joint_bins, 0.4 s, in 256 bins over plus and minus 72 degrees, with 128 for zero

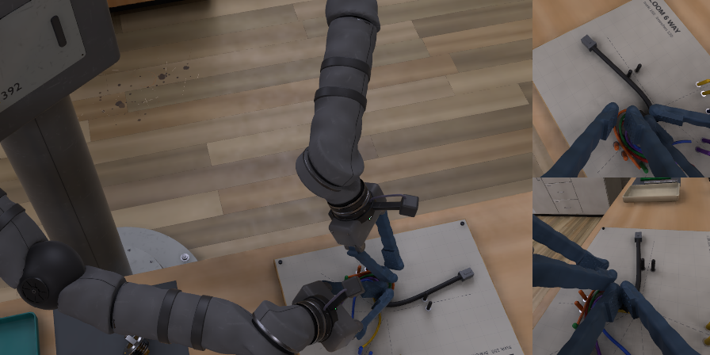R joints 58 -5 -46 42 -113 65 -80, 686 189 31, 15 84 -52, 98 -18 0, 0. L joints 92 38 -108 95 -144 79 61, 668 232 36, 48 14 -87, 27 -96 0, 9. Camera 934 -303 1160, -40 39 -83, 71 71 -1

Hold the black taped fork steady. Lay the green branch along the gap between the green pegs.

128 128 128 128 128 128 128 1 126 127 128 127 126 127 130 20
